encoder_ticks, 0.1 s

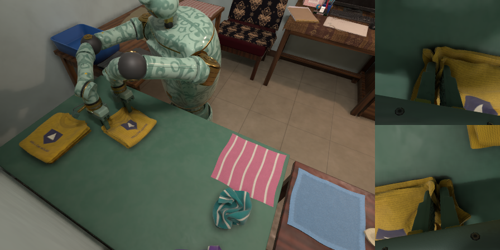R joints 105 6 -97 76 -110 88 25, 550 53 782, -6 18 -98, 32 -93 -19, 9. L joints 131 -2 -123 106 133 -75 132, 415 10 782, -6 18 -98, -31 93 19, 8. Torso joints 167. Base. Camera 617 765 1541, -40 -50 -77, -81 58 3
3238,2112,948,2913,797,3049,2328,9,3537,2030,647,3256,3561,1199,3547,8,167,0,0,2048

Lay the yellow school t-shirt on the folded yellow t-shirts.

3260,2109,957,2918,807,3067,2329,5,3567,2046,662,3274,3588,1185,3546,5,167,0,0,2048
